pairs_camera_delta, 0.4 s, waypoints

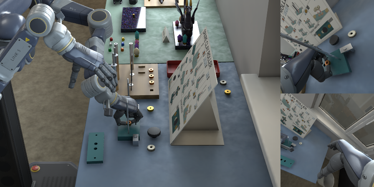R -135 -26 1313, 3 83 56, 100 -1 -3, 96, tips 15 -12 123, 21 106 124, 4 106 125, -13 107 122, -28 104 102. L -42 114 1750, 2 73 69, -97 19 -18, 7, tips 18 -31 106, 18 -61 107, 6 -44 66, -10 -41 59, -21 -41 53. Base. Camera 1100, -3 -83 -56

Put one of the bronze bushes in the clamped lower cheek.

R: position x=+0 y=+0 z=+0 | L: position x=+0 y=+2 z=+2 grip=-3 thumb thumb_x=+0 thumb_y=-1 thumb_z=-1 index index_x=+0 index_y=+4 index_z=-2 middle middle_x=+0 middle_y=+0 middle_z=+0 ring ring_x=+0 ring_y=+0 ring_z=+0 little little_x=+0 little_y=+0 little_z=+0 | base forward=+0 left=+0 turn_left=+0.0
